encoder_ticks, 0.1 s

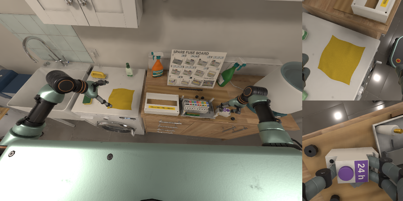R joints 6 46 77 46 -87 -81, 433 -542 76, 0 0 -100, 31 95 0, 39, tips 0 -28 145, 12 27 146, -12 28 146. L joints -3 51 131 62 -83 50, 438 269 257, 35 -32 -88, -92 -32 -25, 126, tips 0 75 145, 12 -74 147, -12 -74 147. Torso joints 926. Base. Camera 119 1 760, 49 1 -87, 3 -100 0
2120,2574,2921,2572,1059,1124,39,0,-28,145,12,27,146,-12,28,146,2012,2633,3534,2748,1101,2612,126,0,75,145,12,-74,147,-12,-74,147,926,0,0,2048

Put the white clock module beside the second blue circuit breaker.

2112,2602,2961,2600,1035,1158,24,0,5,130,12,2,137,-12,3,138,2011,2637,3535,2750,1105,2613,126,0,75,145,12,-74,147,-12,-74,147,926,0,0,2048
